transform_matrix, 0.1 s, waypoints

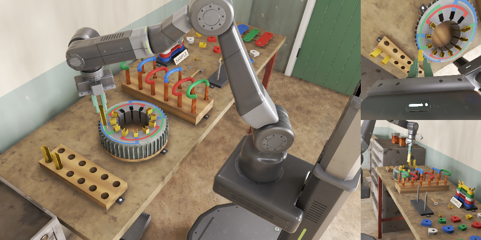R 557 224 204, -9 -1 -100, -57 -82 6, 13. Base. Camera -65 776 891, 37 -64 -67, -84 -54 5
matrix: 0.817 -0.570 -0.085 0.557 -0.573 -0.820 -0.009 0.224 -0.065 0.056 -0.996 0.204; gripper: 0.013
base: 0.000 0.000 0.000

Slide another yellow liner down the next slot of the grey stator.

matrix: 0.418 -0.894 -0.158 0.552 -0.900 -0.432 0.061 0.082 -0.123 0.117 -0.986 0.195; gripper: 0.010
base: 0.001 -0.001 0.001
